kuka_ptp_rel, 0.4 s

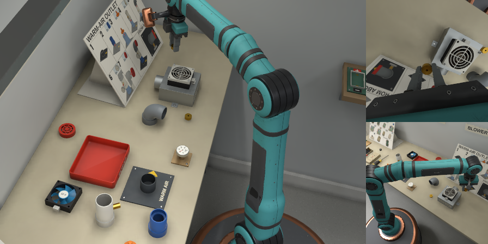R joints 46 6 88 0 86 -84, 524 -475 144, 0 0 -100, -62 78 0, 25. Camera 187 1046 1326, 12 -69 -71, -96 -25 8

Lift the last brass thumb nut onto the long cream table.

PTP_REL {A1 0.72, A2 1.81, A3 0.50, A4 0.10, A5 -2.18, A6 43.42}
GRIP(0.4)
